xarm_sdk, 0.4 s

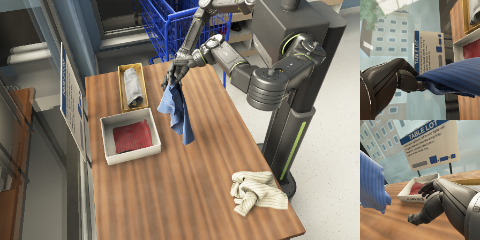R 483 -135 950, -2 88 -47, 100 5 7, 56, tips 13 5 104, 18 74 105, 3 73 105, -11 74 102, -23 73 92. L 521 124 1213, 55 45 -70, -76 62 -21, 0, tips 12 -32 106, 14 -43 105, 3 -40 106, -11 -39 102, -24 -40 92. Base. Camera 634 936 1906, -11 -67 -74, -98 20 -3
right.set_servo_cartesian([482.8, -134.6, 949.8, 172.1, -61.8, 100.0])
right.set_gripper_position(592)
right.move_thumb(12.6, 4.8, 104.1)
right.move_index(17.6, 73.6, 105.2)
right.move_middle(3.3, 73.5, 104.9)
right.move_ring(-10.9, 73.6, 101.9)
right.move_little(-22.5, 72.8, 92.3)
left.set_servo_cartesian([521.3, 123.7, 1212.9, -163.6, 42.8, -117.8])
left.set_gripper_position(0)
left.move_thumb(12.3, -31.9, 106.0)
left.move_index(14.2, -43.2, 105.4)
left.move_middle(3.2, -39.5, 105.9)
left.move_ring(-10.9, -38.9, 102.3)
left.move_little(-23.6, -39.7, 92.1)
base.move(0.0, 0.0, 0.0)

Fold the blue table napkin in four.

right.set_servo_cartesian([481.4, -135.2, 950.6, 172.0, -61.8, 100.0])
right.set_gripper_position(589)
right.move_thumb(12.9, 4.6, 104.4)
right.move_index(17.2, 74.2, 105.7)
right.move_middle(3.4, 73.6, 104.8)
right.move_little(-23.2, 75.3, 91.8)
left.set_servo_cartesian([519.1, 123.6, 1213.9, -163.6, 42.8, -117.7])
left.set_gripper_position(2)
left.move_thumb(14.9, -56.3, 96.4)
left.move_index(16.6, -29.7, 99.7)
left.move_middle(4.0, -33.1, 102.6)
left.move_ring(-10.8, -38.6, 102.1)
left.move_little(-23.3, -40.4, 92.0)
base.move(-66.6, 8.1, -0.1)
